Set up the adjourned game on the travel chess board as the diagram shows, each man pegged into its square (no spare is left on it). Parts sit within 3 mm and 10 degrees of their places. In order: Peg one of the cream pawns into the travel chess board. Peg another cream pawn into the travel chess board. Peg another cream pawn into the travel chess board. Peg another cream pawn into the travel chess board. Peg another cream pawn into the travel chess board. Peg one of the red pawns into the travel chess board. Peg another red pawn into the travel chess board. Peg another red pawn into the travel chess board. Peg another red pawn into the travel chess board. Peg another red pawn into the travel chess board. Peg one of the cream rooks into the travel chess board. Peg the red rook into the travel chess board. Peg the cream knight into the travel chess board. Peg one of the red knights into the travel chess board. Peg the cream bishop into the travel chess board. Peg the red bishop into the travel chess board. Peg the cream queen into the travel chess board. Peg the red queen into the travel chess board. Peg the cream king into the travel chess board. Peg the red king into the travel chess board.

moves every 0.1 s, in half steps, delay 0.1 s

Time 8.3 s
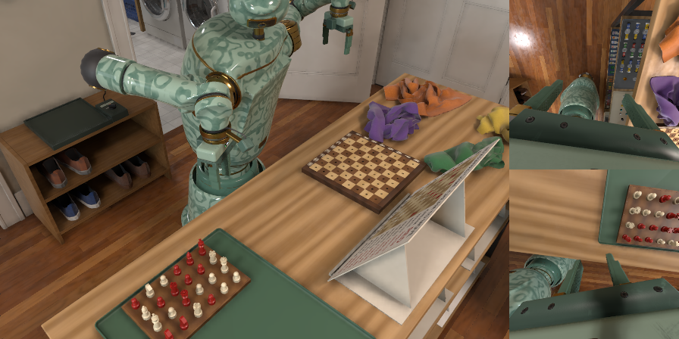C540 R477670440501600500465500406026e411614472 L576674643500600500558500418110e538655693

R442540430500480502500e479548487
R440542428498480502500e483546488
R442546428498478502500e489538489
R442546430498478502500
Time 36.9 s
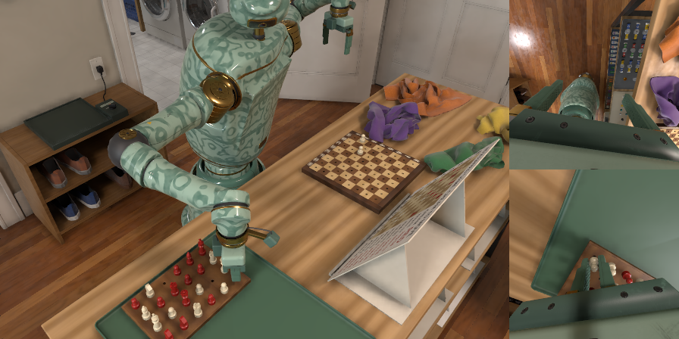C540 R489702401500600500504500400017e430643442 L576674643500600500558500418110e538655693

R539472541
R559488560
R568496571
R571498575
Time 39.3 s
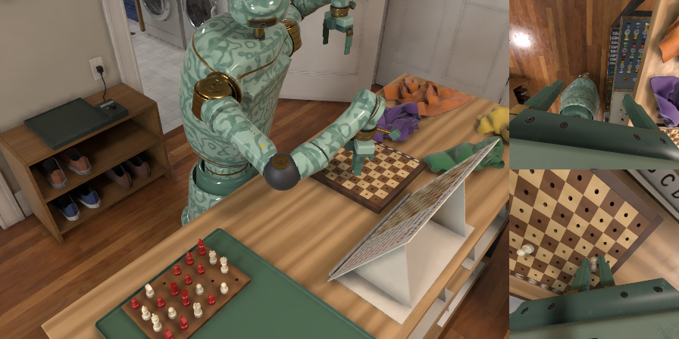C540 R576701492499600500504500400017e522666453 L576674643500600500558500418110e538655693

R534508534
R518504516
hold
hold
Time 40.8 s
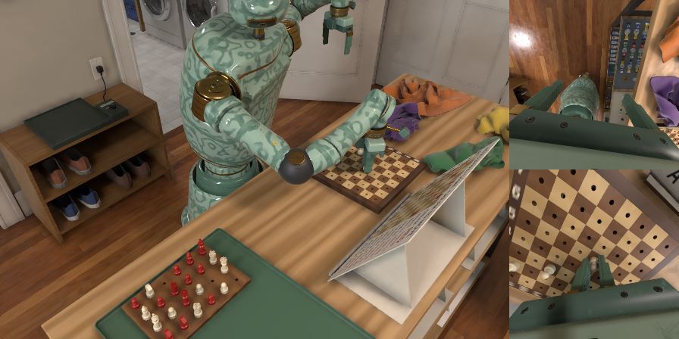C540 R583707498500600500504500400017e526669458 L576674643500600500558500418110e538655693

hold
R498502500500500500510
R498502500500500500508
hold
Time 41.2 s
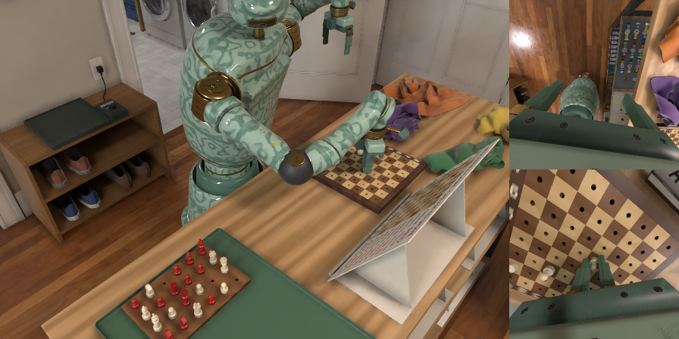C540 R583707498500600500504500400022e526670458 L576674643500600500558500418110e538655693

R500500500
hold
hold
R500482500
R500466500
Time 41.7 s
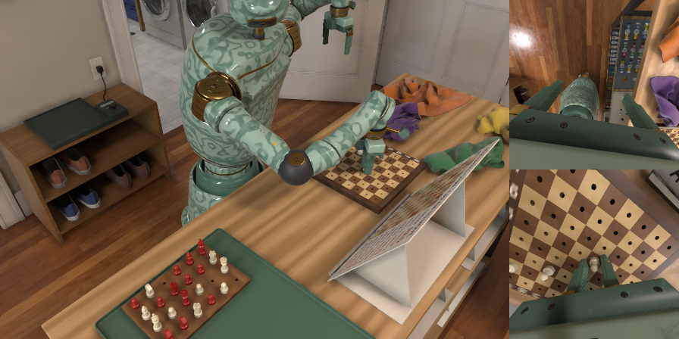C540 R583707498500600500504500400025e526670458 L576674643500600500558500418110e538655693

R498462500
R494470497
R476474479e483486478
R455478460e461490459
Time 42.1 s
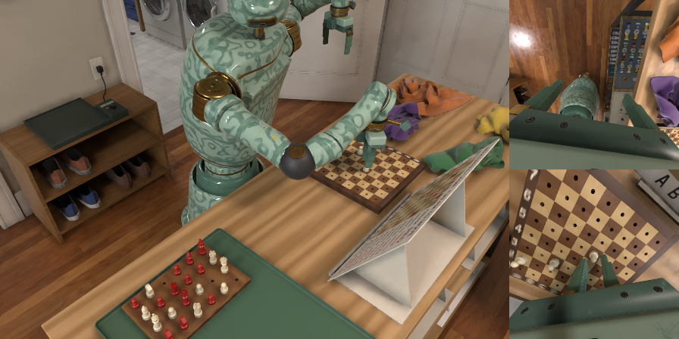C540 R582700498500600500504500400025e527664457 L576674643500600500558500418110e538655693

R433480441e436488444
R420484430e419490438
R414488427e411492441
R415492425e406492446
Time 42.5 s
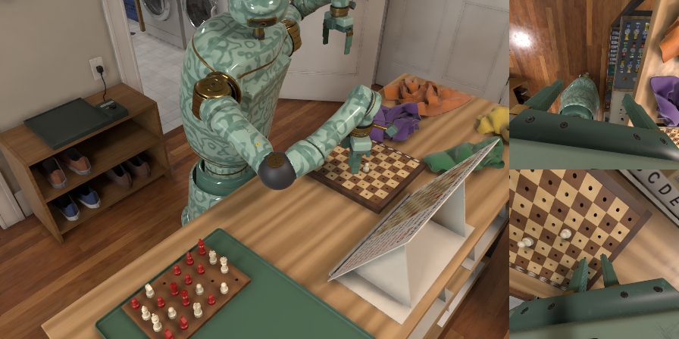C540 R568696485501600500504500400025e514662446 L576674643500600500558500418110e538655693

R415490425e401492453
R414492427e398494461
R415492425e395492469
R415492425e390492476
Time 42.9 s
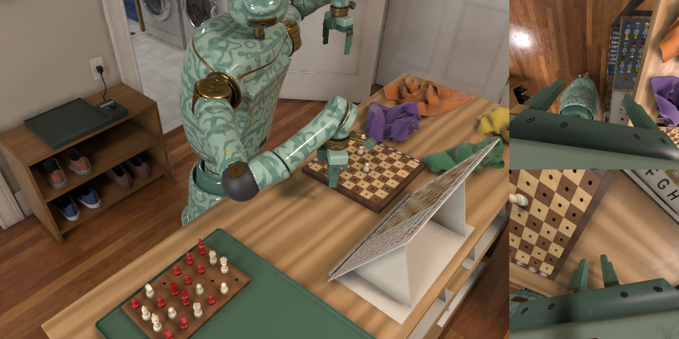C540 R550694468501600500504500400025e493661435 L576674643500600500558500418110e538655693

R415494425e391490486
R415494425e390488494
R415496425
R414496427
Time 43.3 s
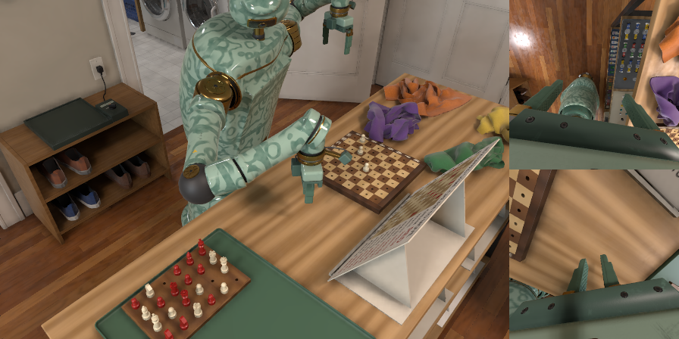C540 R530693450501600500504500400025e463658431 L576674643500600500558500418110e538655693

R415496425
R417498425
R417498425
R414498427
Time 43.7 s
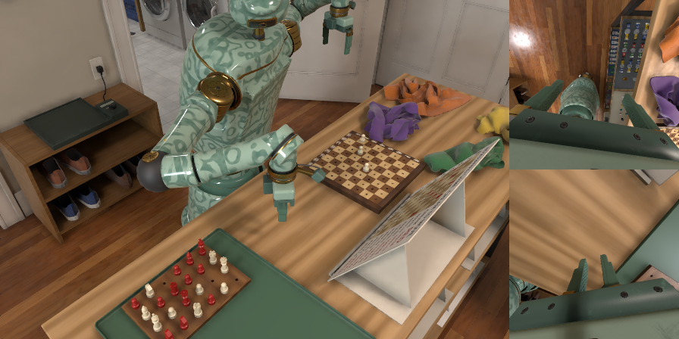C540 R514692436500600500504500400025e446652434 L576674643500600500558500418110e538655693

R414500427
R416500427
R417500425500500500500
R417502425e460484529
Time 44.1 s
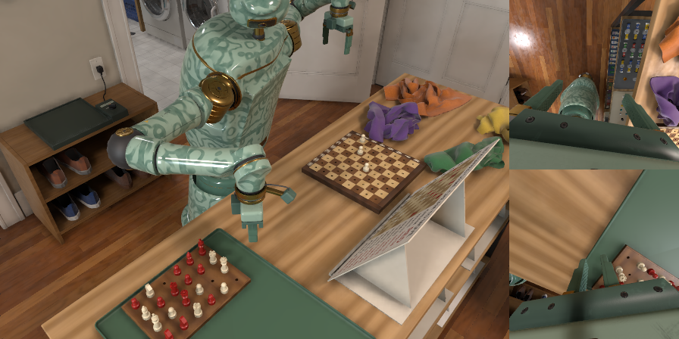C540 R496692419500600500504500400025e429642442 L576674643500600500558500418110e538655693

R417504425
R418506427
R422508432500500502500
R429506437
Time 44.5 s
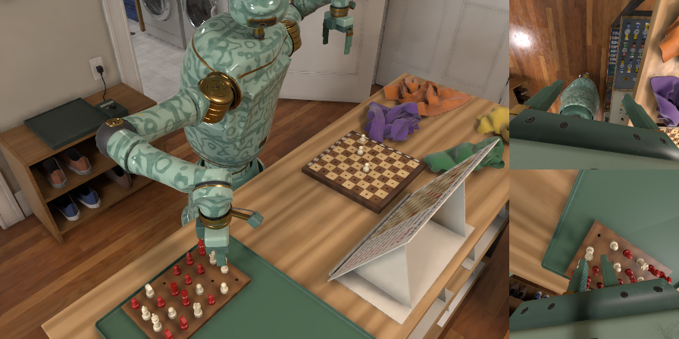C540 R479693403501600500504500400025e422639448 L576674643500600500558500418110e538655693

R446506451
R462504465
R480500481e500510498
hold
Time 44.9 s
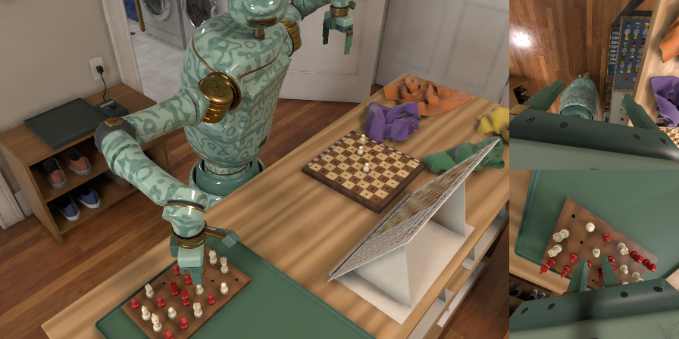C540 R468694393500600501504501400025e421639448 L576674643500600500558500418110e538655693

R500500500
hold
hold
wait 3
R500520500
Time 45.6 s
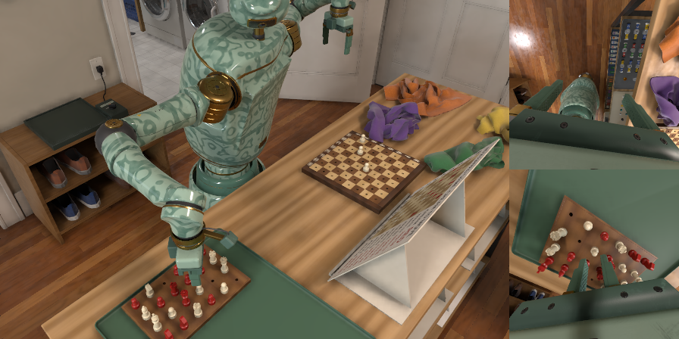C540 R468695393500600500504500400025e421640448 L576674643500600500558500418110e538655693

R500540500
R500546500
R500544500
R500536500
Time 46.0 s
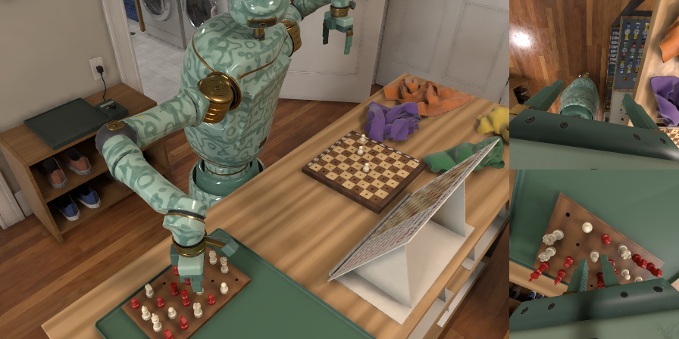C540 R468701393500600500504500400025e422641448 L576674643500600500558500418110e538655693

R498524500
R498512502
R500506502
hold
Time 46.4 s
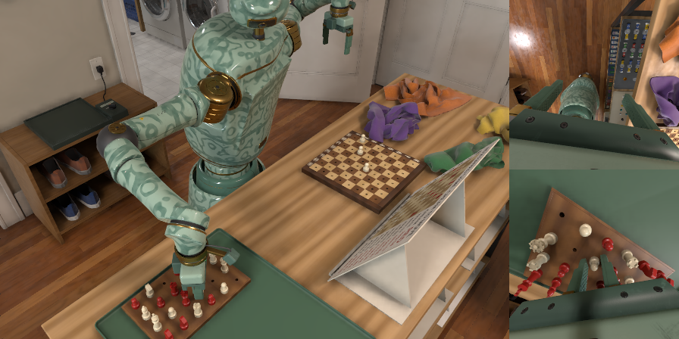C540 R468707393500600500504500400025e422641447 L576674643500600500558500418110e538655693

hold
R498498500500500500476
hold
hold
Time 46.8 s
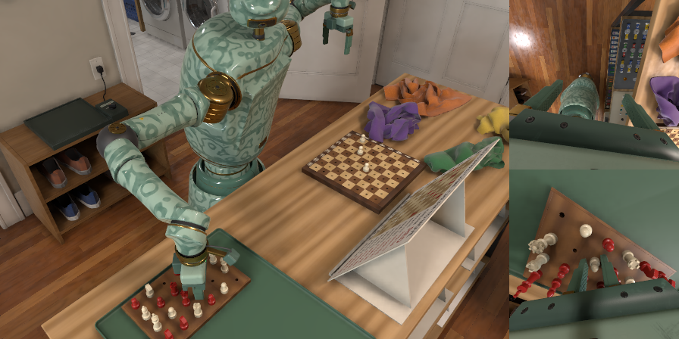C540 R468708393500600500504500400019e422641447 L576674643500600500558500418110e538655693

hold
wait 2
R500486500
R500472500
R500450502
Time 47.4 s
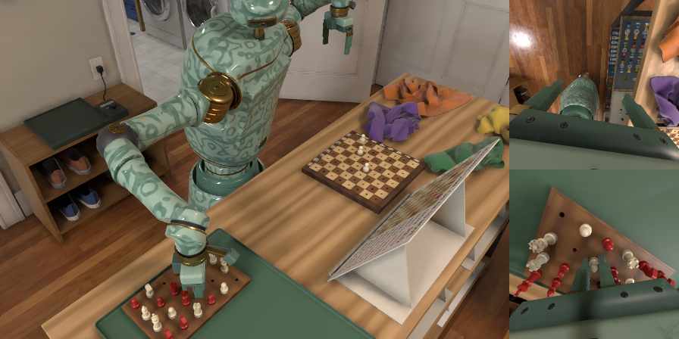C540 R468707393500600500504500400017e422641447 L576674643500600500558500418110e538655693

R503436504
R520442521
R541460539e500498500
R561474558e502500498
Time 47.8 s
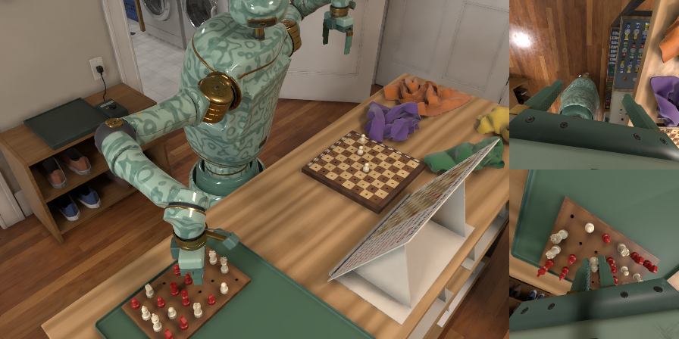C540 R470695395500600500504500400017e421639448 L576674643500600500558500418110e538655693

R572480569e509498493
R575488576e513500490
R577494576e518506484
R575502578
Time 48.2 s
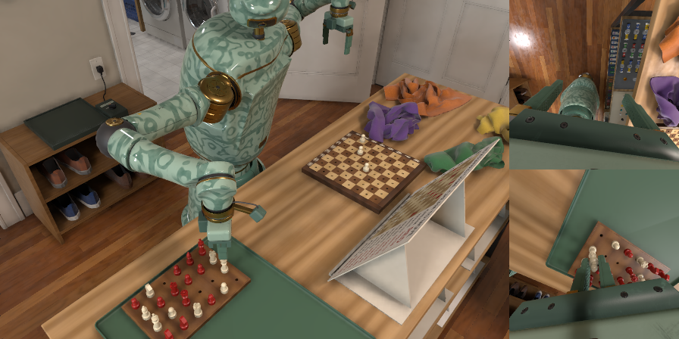C540 R484690409500600499504499400017e423639447 L576674643500600500558500418110e538655693

R575502580
R573504580
R575506580
R573506582
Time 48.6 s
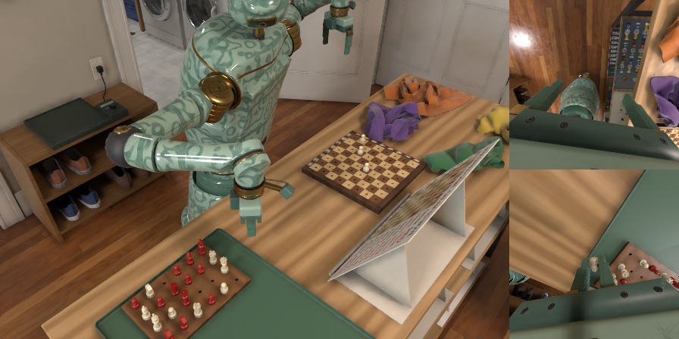C540 R502691428500600500504500400017e433643440 L576674643500600500558500418110e538655693

R571506581
R569508581
R568508583500500500500
R568508583e600546476
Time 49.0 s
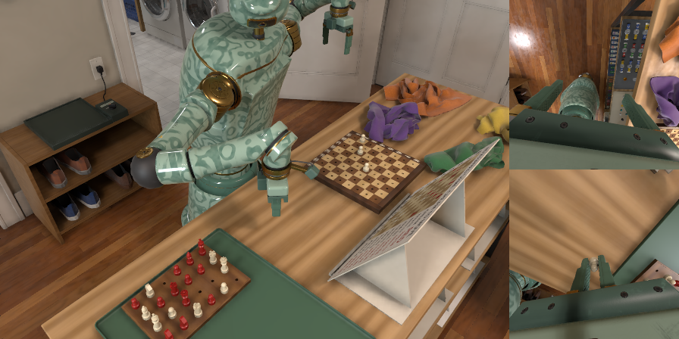C540 R515693443500600500504500400017e445652435 L576674643500600500558500418110e538655693

R568508583
R566508585
R564510585
R564512587
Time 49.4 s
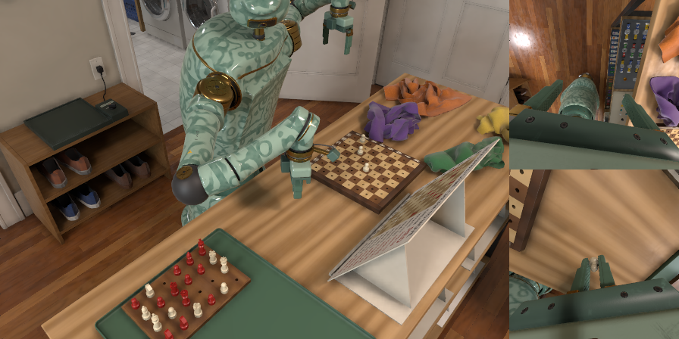C540 R529695461499600500504500400017e468661431 L576674643500600500558500418110e538655693

R562512586
R562512586e606516525
R560514586e605518533
R560516588e602516541
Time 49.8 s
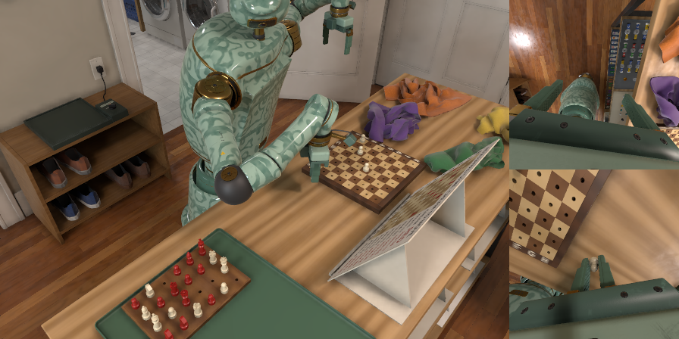C540 R543697480499600500504500400017e492663435 L576674643500600500558500418110e538655693

R560516588e597514548
R556514584e584514551
R549514577e572514551
R539512559e555512543
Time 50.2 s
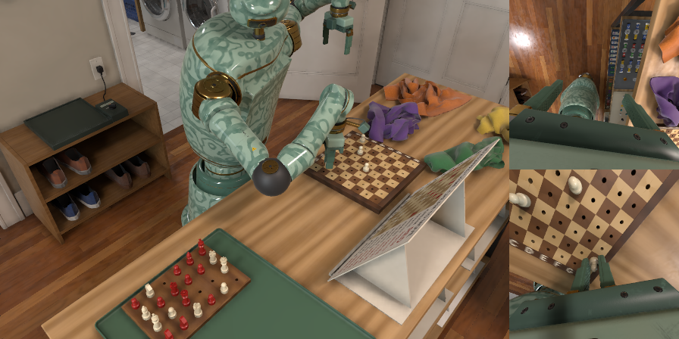C540 R556701499499600499504500400017e513666445 L576674643500600500558500418110e538655693

R527510542e537510531
R513504522e518508516
R503500506500500498500e503504506
R500500500e498502500
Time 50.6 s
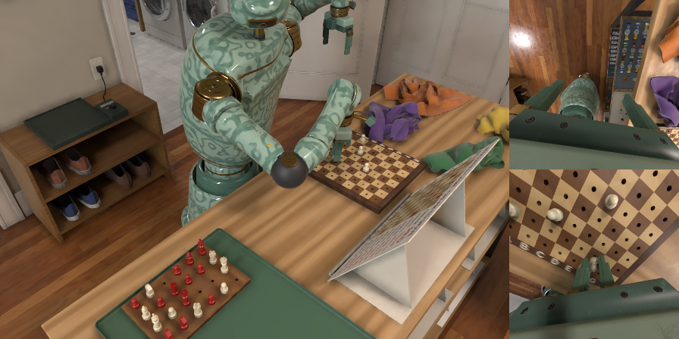C540 R562703509499600500504500400017e521667452 L576674643500600500558500418110e538655693

hold
hold
hold
hold
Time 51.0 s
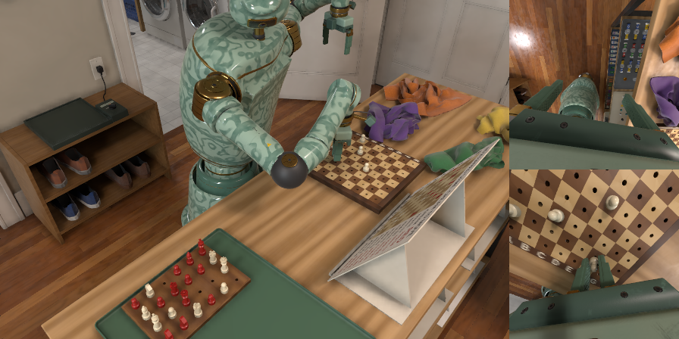C540 R562703509500600500504500400017e521667453 L576674643500600500558500418110e538655693

hold
R498498500
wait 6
R500506500
R500514498
R500520498
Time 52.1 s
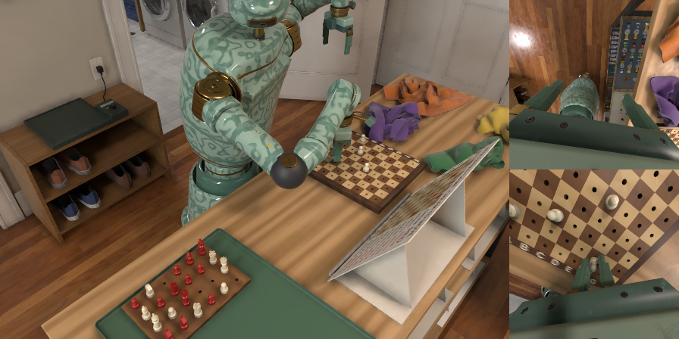C540 R562704509500600500504500400017e521668453 L576674643500600500558500418110e538655693

R500518500
R498512502
hold
hold
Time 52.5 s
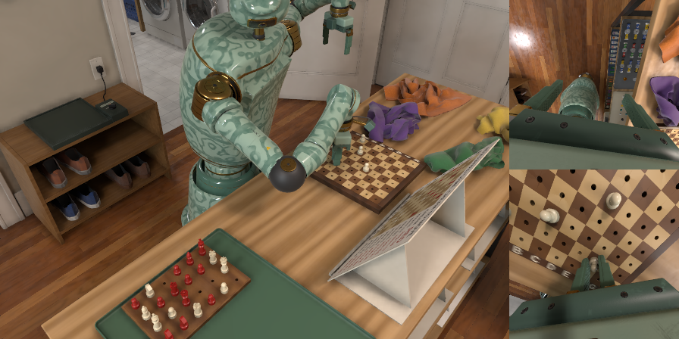C540 R562707508500600500504500400017e520671453 L576674643500600500558500418110e538655693

hold
R498500500500500500510
R498500500500500500508
hold
hold
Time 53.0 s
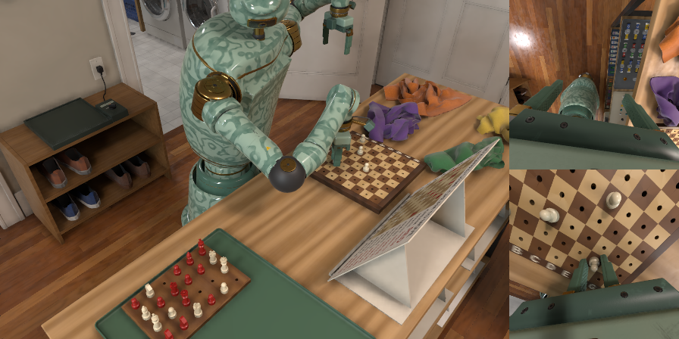C540 R562707508500600500504500400025e520671453 L576674643500600500558500418110e538655693

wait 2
R500482500
R500466500
R500462500
R497470496
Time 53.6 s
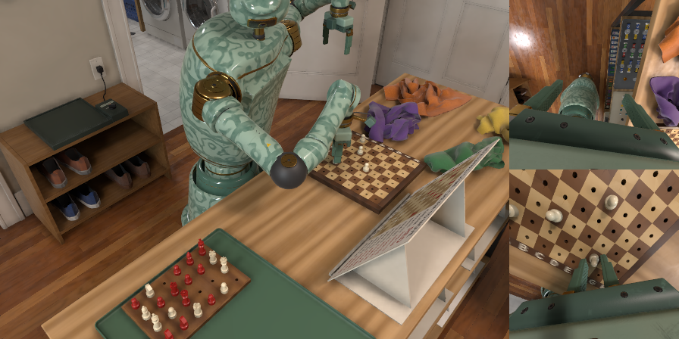C540 R562702509500600500504500400025e521666452 L576674643500600500558500418110e538655693

R483474476e482484482
R466476451e456490464
R452482430e432490449
R442486416e414492445
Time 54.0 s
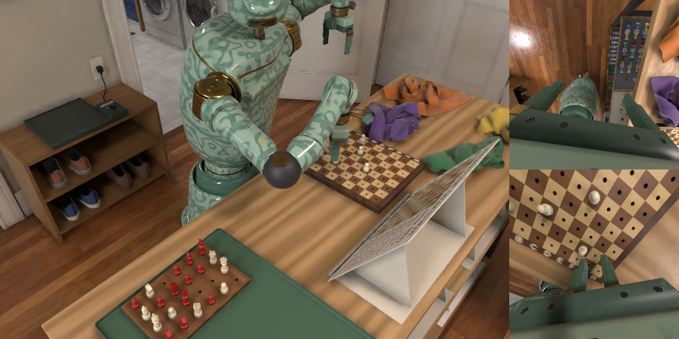C540 R557697501501600500504500400025e517663448 L576674643500600500558500418110e538655693

R439488410
R439490410500500502500e393480453
R436490412e390480460
R436490412
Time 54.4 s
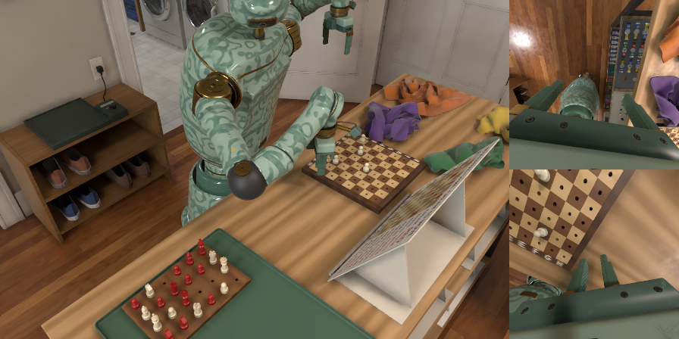C540 R544695482501600500504500400025e496661436 L576674643500600500558500418110e538655693

R437494410
R437494410
R437494410
R437494410
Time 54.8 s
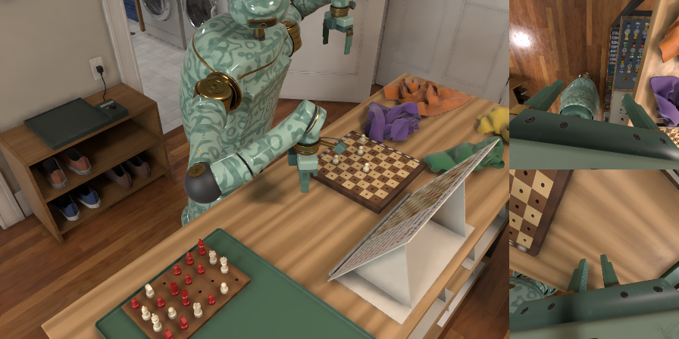C540 R530693460501600500504500400025e466657431 L576674643500600500558500418110e538655693

R436496412
R436496412
R436498412
R434498411
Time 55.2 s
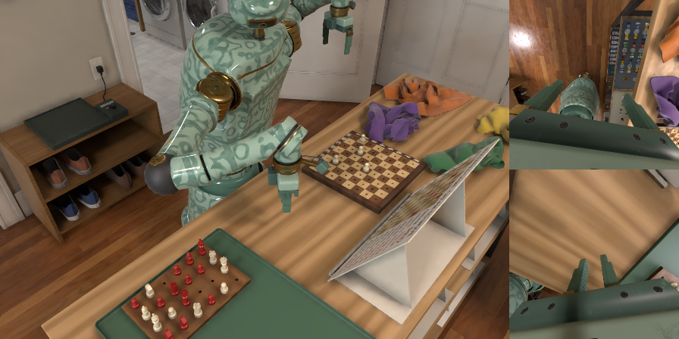C540 R518692443500600500504500400025e450654433 L576674643500600500558500418110e538655693

R434500413500502500500
R436500413
R436500412
R434502411
